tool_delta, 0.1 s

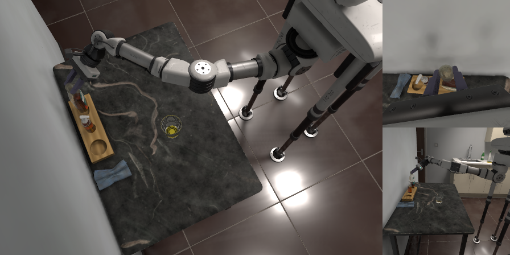R -423 1145 570, -62 60 -51, -63 1 78, 31. Base. Camera 2102, 2 94 34, 100 -2 0

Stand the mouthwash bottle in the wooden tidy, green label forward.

R495500510509501493469 B500500500
